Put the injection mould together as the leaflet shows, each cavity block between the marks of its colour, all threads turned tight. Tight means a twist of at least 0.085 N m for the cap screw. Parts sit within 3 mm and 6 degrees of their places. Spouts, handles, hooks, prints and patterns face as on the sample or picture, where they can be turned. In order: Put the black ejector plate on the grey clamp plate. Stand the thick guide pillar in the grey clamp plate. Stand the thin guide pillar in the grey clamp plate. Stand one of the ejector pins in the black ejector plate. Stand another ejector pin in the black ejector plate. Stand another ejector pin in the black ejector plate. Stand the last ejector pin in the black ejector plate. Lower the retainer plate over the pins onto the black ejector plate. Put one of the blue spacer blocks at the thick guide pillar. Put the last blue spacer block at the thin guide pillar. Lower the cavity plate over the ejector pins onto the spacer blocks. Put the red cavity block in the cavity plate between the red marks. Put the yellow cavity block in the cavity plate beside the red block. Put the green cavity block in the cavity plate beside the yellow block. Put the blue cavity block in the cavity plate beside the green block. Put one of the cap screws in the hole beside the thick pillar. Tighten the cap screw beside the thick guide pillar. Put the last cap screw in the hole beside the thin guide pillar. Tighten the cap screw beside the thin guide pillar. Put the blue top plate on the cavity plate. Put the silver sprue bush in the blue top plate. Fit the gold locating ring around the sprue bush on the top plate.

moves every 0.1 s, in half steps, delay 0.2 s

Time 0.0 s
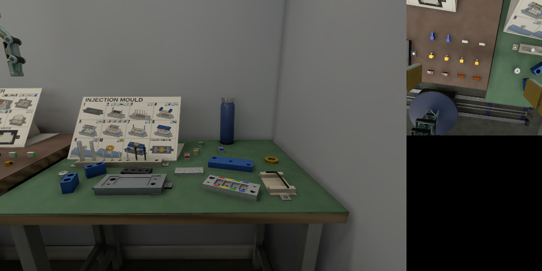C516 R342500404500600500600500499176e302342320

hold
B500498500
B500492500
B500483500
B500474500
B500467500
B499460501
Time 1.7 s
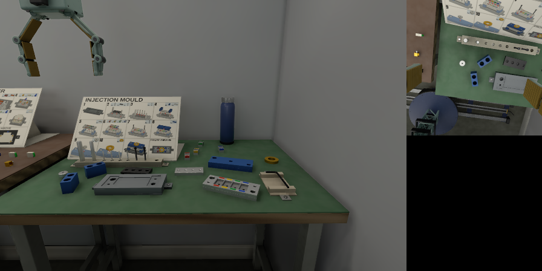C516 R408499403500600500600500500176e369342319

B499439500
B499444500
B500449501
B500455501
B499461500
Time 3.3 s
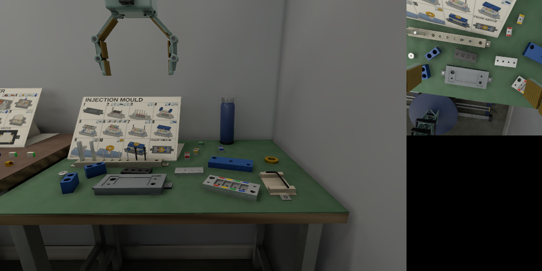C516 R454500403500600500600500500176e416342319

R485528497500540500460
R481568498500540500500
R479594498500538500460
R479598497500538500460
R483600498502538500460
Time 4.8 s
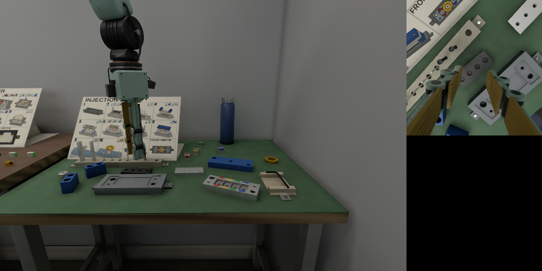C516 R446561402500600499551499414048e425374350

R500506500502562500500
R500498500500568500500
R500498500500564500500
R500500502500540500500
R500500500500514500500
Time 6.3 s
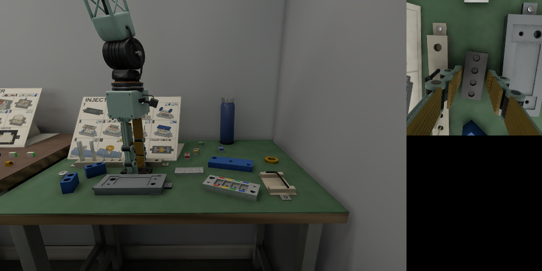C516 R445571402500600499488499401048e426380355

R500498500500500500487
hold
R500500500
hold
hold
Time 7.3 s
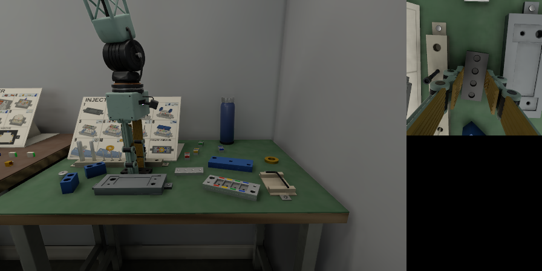C516 R445571402500600500488499401039e426380355

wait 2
R500484498500498500500
R502466491500496500500
R507446466500494500500
R512440436500492500500
R515456413500490500500
R518482406498490500500
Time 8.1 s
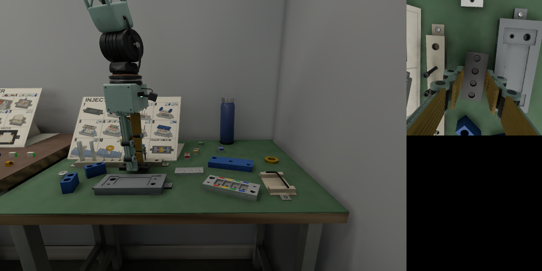C516 R446563397500600500492500400039e426374351

R515510427496494501500
R507518457494496501500
R502516483
hold
hold
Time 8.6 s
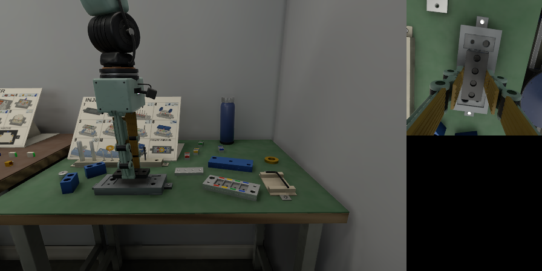C516 R450562379500600500498500400039e431367342

hold
R500506500
R500514502
R500518502
R500512500
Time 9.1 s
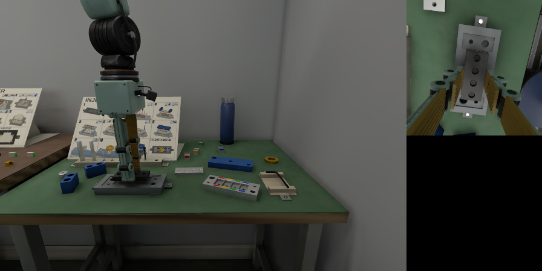C516 R450563379500600499499499400039e431368342

R500508500
R500508500
hold
hold
R500506500
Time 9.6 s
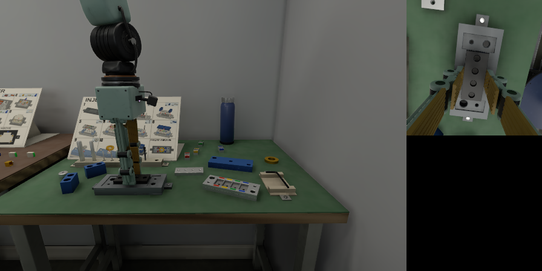C516 R450566380500600500499500400039e432370344

hold
R500506500500500500510
R500504500500500502506
R500502500
R500498500500500500500
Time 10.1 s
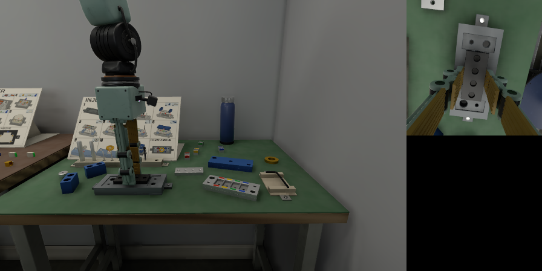C516 R450566380500600500499500400050e432370344

R500500500
hold
hold
hold
hold
R500484500
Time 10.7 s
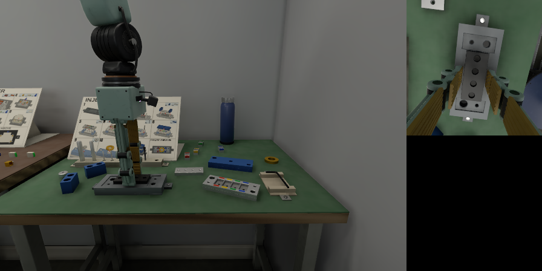C516 R450566380500600500499500400045e432370344

R498466500
R487436507
R475418518500500500483
R454414531
R436428543
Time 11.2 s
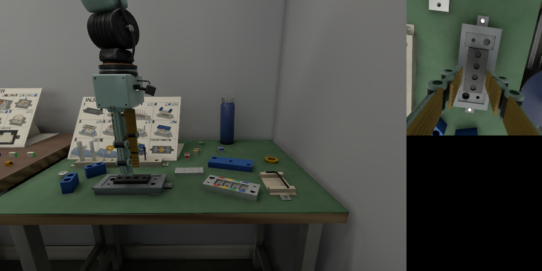C516 R448557381500600500499500400045e429365340

R421446552
R414458558
R411470561
R409480563
R408488563
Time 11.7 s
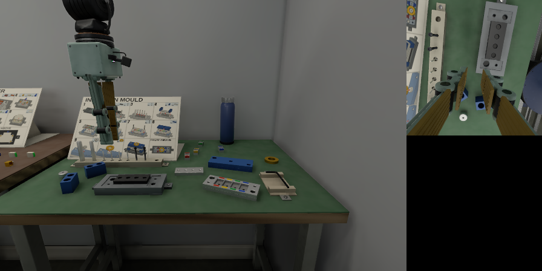C516 R427540395501600499499499400028e408354337

R406496564
R405502562
R407508562
R413518558
R423528552
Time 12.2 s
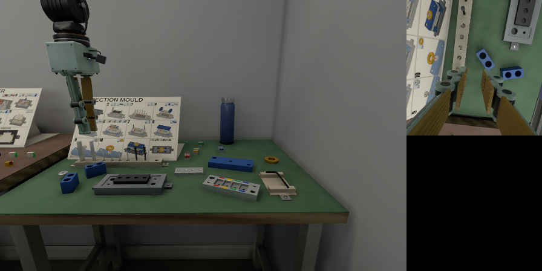C516 R403538411501600499499499400028e392358344

R450540534
R477546517
R497548505
R500546500
R502542498
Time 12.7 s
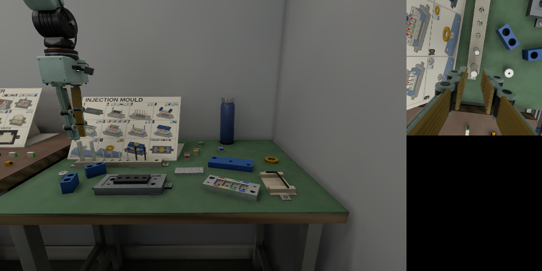C516 R391547419501600499499499400028e385365352

R502534500
R500518500502500500500
R500506500
hold
hold
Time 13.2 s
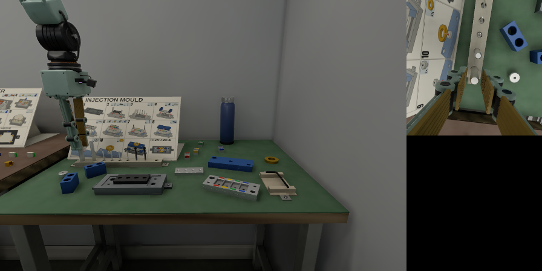C516 R391555419500600500499500400028e386370357

R500500500500500500480
hold
hold
hold
hold
hold
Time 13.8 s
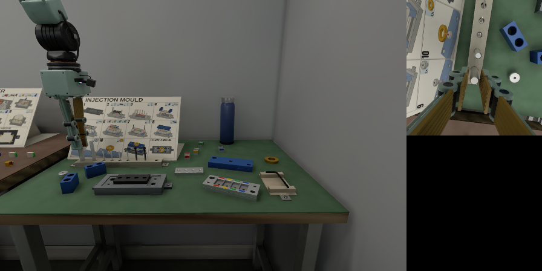C516 R391555419500600500499500400015e386370357

hold
R500484498
R502464498
R501442496
R503436487
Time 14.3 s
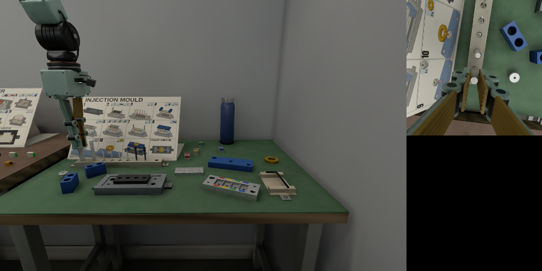C516 R391553419500600500499500400014e386368355

R510446455
R522464421
R536480404
R547488399
R566498408
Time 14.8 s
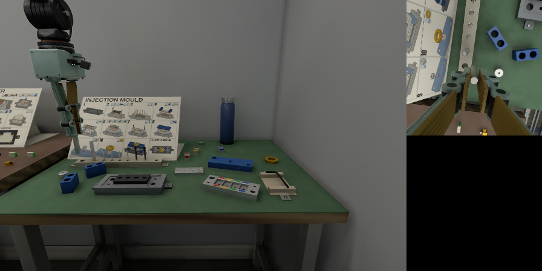C516 R395540407500600502499502400014e389355342

R579506421
R593512440
R603516457
R607522472
R601528484
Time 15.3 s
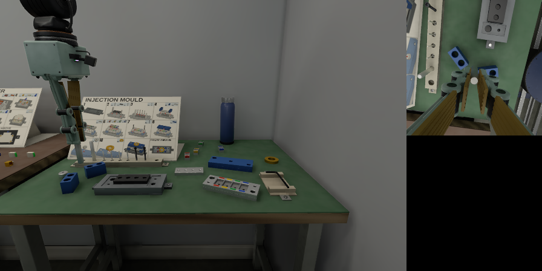C516 R412541388499600501499501400014e400350335

R572528494
R543524501
R519516502
hold
hold
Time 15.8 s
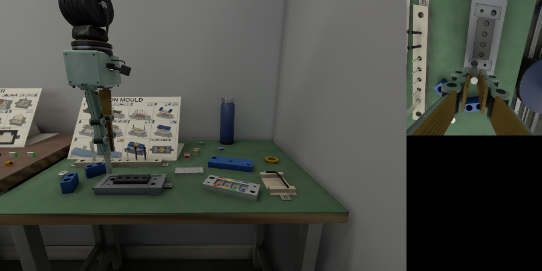C516 R433547383499600500499500400014e416356336

hold
R500508500
R500518500
R500522502
R500518500
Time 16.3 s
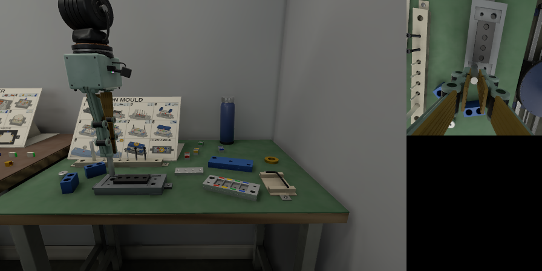C516 R434549383500600500499500400014e416357338

R500518500
R500522500
R500528500
R500530500
R500530500
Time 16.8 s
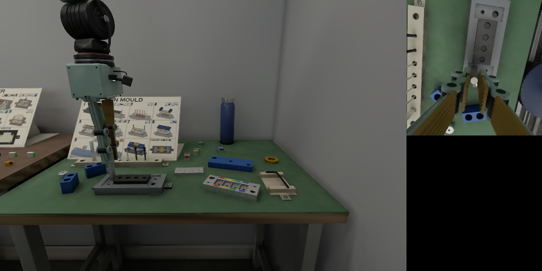C516 R434554383500600500499500400014e418361342

R500536500
R500538500
hold
hold
R500522500
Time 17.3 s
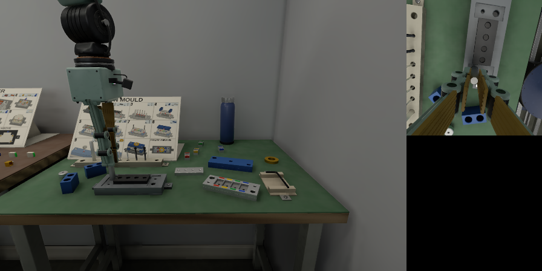C516 R434555383500600500499500400014e418361342

R500508500
R500500500
R500496500
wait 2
R500498500500500500510
R500500500500500500508
R500502500
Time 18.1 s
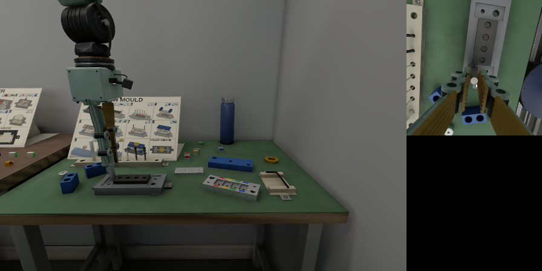C516 R434555383500600500499500400014e418361342

hold
hold
hold
hold
hold
R500486500
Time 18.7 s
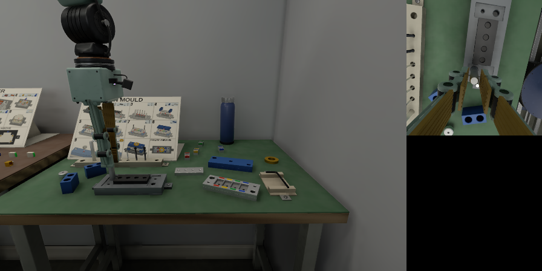C516 R434555383500600500499500400022e418361342

R500468500
R498440502
R493422508
R478416523
R462424541
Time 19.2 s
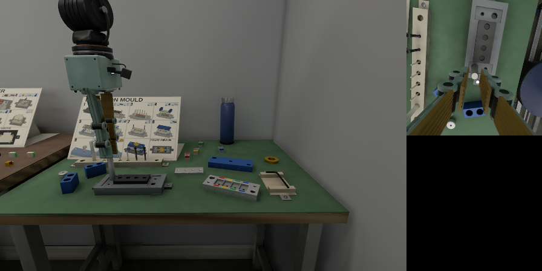C516 R433544384500600500499500400022e415354334

R446450561
R436472572
R431494579
R429508579
R431520577
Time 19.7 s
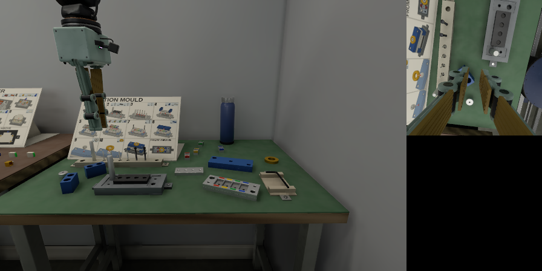C516 R421532397501600500499500400022e405349332

R432532574
R441546566
R452556552
R472558531
R488552511
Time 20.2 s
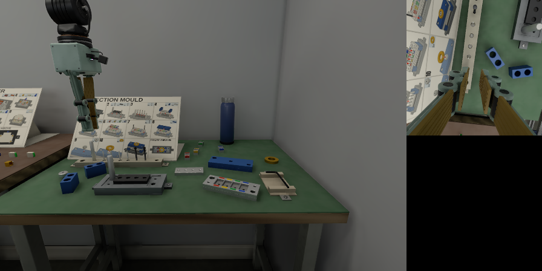C516 R404541417501600498499498400022e393362349

R498548500
R500544500
R500538500
R500528498
R500516498
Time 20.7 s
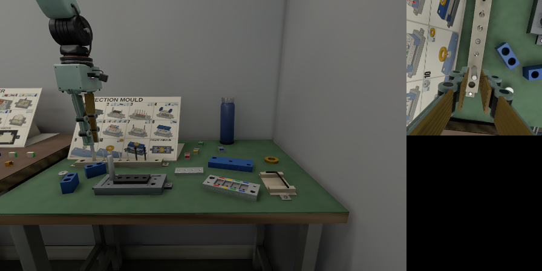C516 R402552419500600499499499400022e393368355

hold
hold
hold
R500500500500500500478
hold
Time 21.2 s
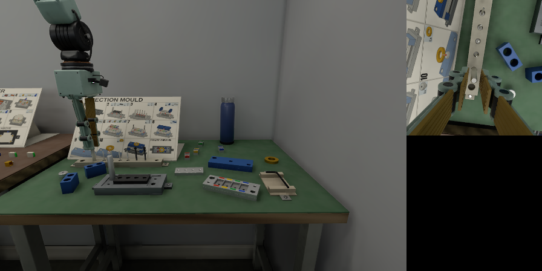C516 R402555419500600500499500400022e393370356

hold
hold
hold
hold
hold
hold
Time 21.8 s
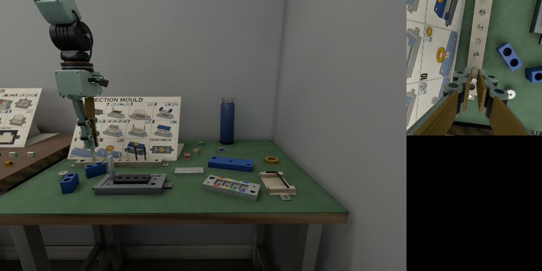C516 R402555419500600500499500400010e393371356

hold
hold
R500486500
R500468500
R504442499
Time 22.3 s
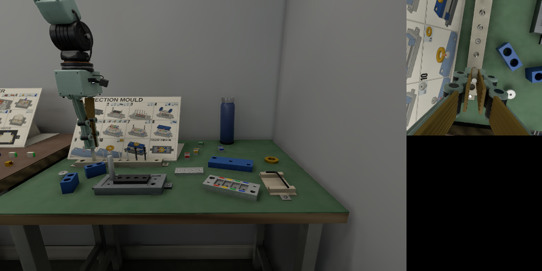C516 R402554419500600500499500400009e393370356

R509428496
R534430476
R559446460
R579464448
R586474442
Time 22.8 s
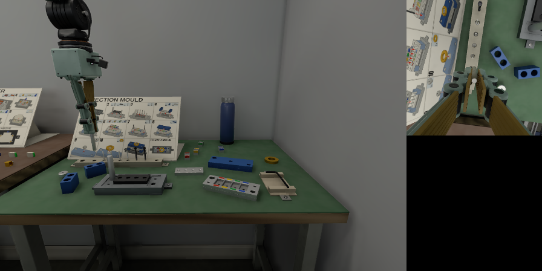C516 R409538414500600501499501400009e396359345

R589484439
R589490439
R589498439
R589502439
R589506439
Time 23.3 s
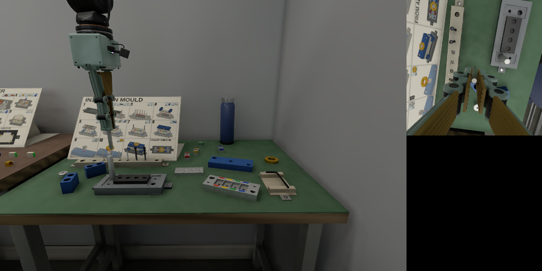C516 R432534399499600501499501400009e411352334

R589510439
R589518441
R586528442
R578540446
R566548455
